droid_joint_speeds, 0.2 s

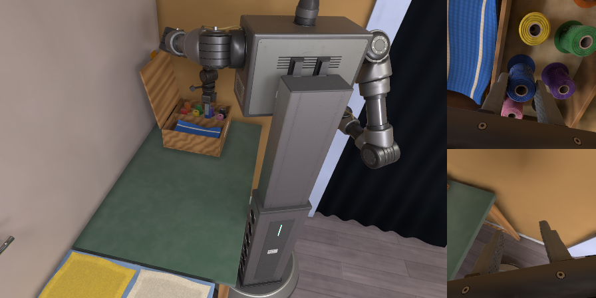R joints -33 14 -3 133 -13 -54 16, 341 -248 188, 68 13 -72, 20 -98 2, 50. L joints 76 24 -115 81 -58 -9 -142, 517 221 134, 0 0 -100, 94 -35 0, 36. Torso joints 942. Base. Camera -757 387 969, 74 -16 -65, -16 -99 6

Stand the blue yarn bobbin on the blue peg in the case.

[0.00, 0.00, 0.00, 0.00, 0.00, 0.00, 0.00, 0.55, -0.08, -0.04, -0.03, -0.14, 0.08, 0.00, -0.08, 0.76, 0.000, 0.000, 0.000, 0.00]
